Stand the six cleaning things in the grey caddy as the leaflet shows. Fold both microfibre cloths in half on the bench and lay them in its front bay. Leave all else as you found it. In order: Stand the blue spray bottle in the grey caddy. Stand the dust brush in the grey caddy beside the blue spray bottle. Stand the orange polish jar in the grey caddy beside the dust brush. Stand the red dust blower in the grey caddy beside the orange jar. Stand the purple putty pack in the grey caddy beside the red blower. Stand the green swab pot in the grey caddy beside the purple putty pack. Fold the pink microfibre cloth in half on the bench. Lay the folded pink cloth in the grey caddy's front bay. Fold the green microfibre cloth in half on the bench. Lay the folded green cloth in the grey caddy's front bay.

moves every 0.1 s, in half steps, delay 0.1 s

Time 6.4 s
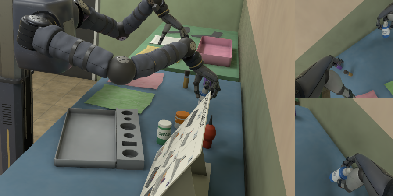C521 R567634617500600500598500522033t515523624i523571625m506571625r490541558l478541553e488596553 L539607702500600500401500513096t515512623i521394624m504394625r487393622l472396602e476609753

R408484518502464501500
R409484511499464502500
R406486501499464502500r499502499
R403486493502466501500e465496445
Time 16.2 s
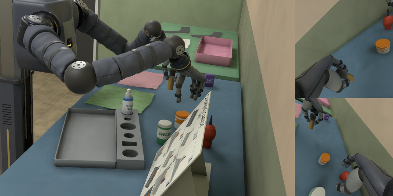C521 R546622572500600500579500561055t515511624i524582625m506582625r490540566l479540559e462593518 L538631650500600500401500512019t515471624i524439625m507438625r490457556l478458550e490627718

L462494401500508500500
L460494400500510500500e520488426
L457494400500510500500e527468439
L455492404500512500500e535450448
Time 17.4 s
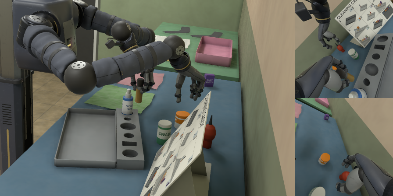C521 R546622572500600500579500561055t515511624i524582625m506582625r490540566l479540559e462593518 L503626593500600501413500549019t515471624i524439625m507438625r490457556l478458550e506598681

L467550483499514502500t502490498
L485548493499508502500
L494534498
L497520500
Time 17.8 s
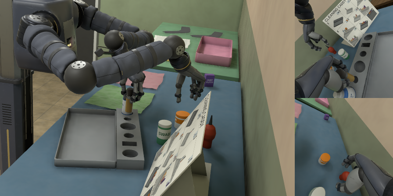C521 R546622572500600500579500561055t515511624i524582625m506582625r490540566l479540559e462593518 L497635590500600500418500557019t516472624i524438625m507438625r490457556l478458550e505601679

L500512500
L500506500
L500504500
hold
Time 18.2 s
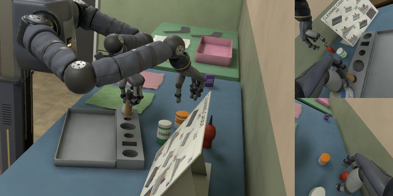C521 R546622572500600500579500561055t515511624i524582625m506582625r490540566l479540559e462593518 L496638590499600500418500557019t516471624i524438625m507438625r490457556l478458550e505603679

hold
hold
L499508502498500496500
L497518503498500493500
L497522503
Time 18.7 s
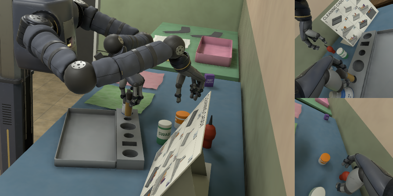C521 R546622572500600500579500561055t515511624i524582625m506582625r490540566l479540559e462593518 L496639590501600499418501558019t516471624i524438625m507438625r490457556l478458550e504604680

L497522500500500497500
L500522500
L500524500t500489497m499504499
L500524500
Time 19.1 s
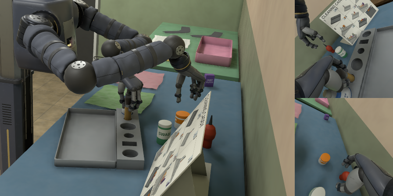C521 R546622572500600500579500561055t515511624i524582625m506582625r490540566l479540559e462593518 L496644590503600499418503558019t516471624i524438625m507438625r490457556l478458550e504606680

L499522502
hold
L500504500
hold
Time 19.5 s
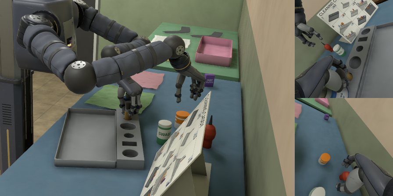C521 R546622572500600500579500561055t515511624i524582625m506582625r490540566l479540559e462593518 L496648590503600499418503557018t515471624i524438625m506437625r490457556l478458550e503609681

hold
Lt501493498i499504499
Lt500498500i500501500m500501500
Lt500501500i500499500m500499500
Lt500502500i500498500m500498500
Lt500503500i500496500m500496500
Lt500504500i500496500m500496500
Lt500508500i500490500m500490500r500502504l500502504
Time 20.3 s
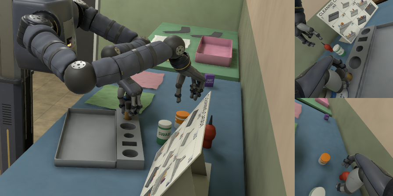C521 R546622572500600500579500561055t515511624i524582625m506582625r490540566l479540559e462593518 L496648590503600499418503557025t515474624i524435625m506434626r490457556l478458550e503609681

Lr500501504l500501503
Lr500502507l501502506
Ll501501502
L500496500m501500500r500500504l500500502
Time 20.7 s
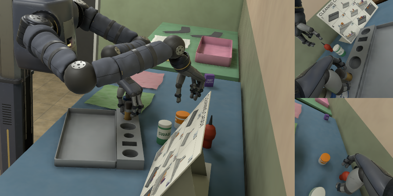C521 R546622572500600500579500561055t515511624i524582625m506582625r490540566l479540559e462593518 L496648590503600499418503557041t515481624i524426625m506425626r490459562l478460555e503609681

L500486500r500500502l500500502e506486499
L500468500r500500502
L500442500r500500502
R500498503t500496500i500504500m500504500 L500418503l500500502
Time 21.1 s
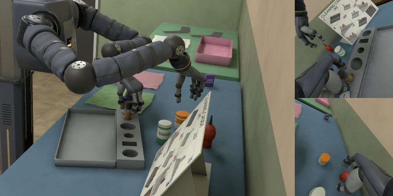C521 R546622572500600500579500561055t515511624i524582625m506582625r490540566l479540559e462593518 L496643590503600499418503557041t515481624i524426625m507425626r490460565l478460558e504606680

R502498517500502500500t500488500i500512500m500512500 L509408508i499499500r500500501
R505496535500504500500t500489500 L521412515e513450506
R511494566500508500500i500507500e532492524 L540438530500498503500l501501501e513462531
R513490591500512500500 L557466547500496503500
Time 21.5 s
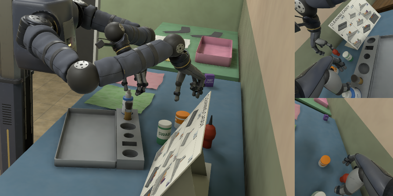C521 R547621577500600500580500560077t515501624i524593625m506593625r490540566l479540559e464593519 L499625592503600499418503557042t515482624i523425625m507425626r490459566l478460559e506597680

R514488602500514500500 L565488566500496503500
R512488595500516500500 L562496579
R505488566500516500500 L555500584502498501500
R499494536500516500500 L552498584502498501500
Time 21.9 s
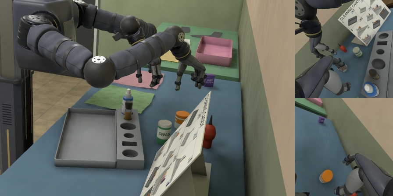C521 R550619598500600500586500550079t515500624i524594625m506594625r490540566l479540559e474591528 L512622607501600499417502555042t515482624i523425625m507425626r490460566l479461560e508595695

R495524512500512500500 L550500587502498501500
R494556501500508500500 L550500587e481496596
R496576499500506500500 L547500585502498501500
R500578500e488532495 L543498580
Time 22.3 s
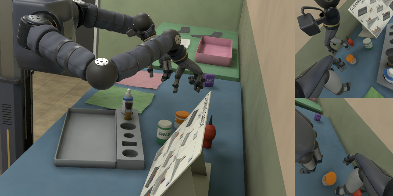C521 R549626600499600500590501543079t515500624i524594625m506594625r490540566l479540559e475593531 L523622626501600500416501554042t515482624i523425625m507425626r490460566l479461560e505596715

R498562499e493524499 L530500561500498500500
R498540499e494514498 L518500538
R498524499 L507500516
R501512498
